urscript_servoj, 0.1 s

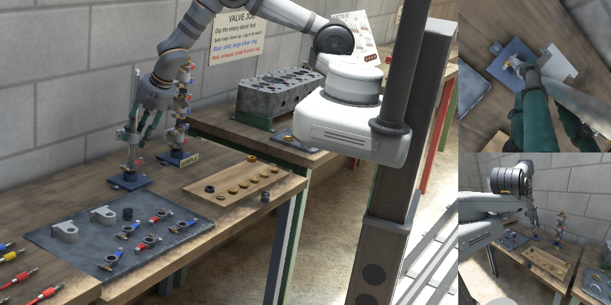R joints 53 -72 63 89 -55 17 -15, 654 -11 153, 37 -8 -93, 91 -20 37, 43. Torso joints 838. Base. Camera -172 1478 812, 31 -87 -37, -92 -38 12
servoj([0.9188, -1.2544, 1.0955, 1.5503, -0.9532, 0.2929, -0.2625])
rq_move(170)
set_torso([0.838])
set_base([0.000, 0.000, 0.0000])

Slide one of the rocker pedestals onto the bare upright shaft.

servoj([0.9758, -1.3168, 1.2401, 1.4255, -1.0178, 0.2718, -0.1819])
rq_move(177)
set_base([0.000, 0.000, 0.0001])
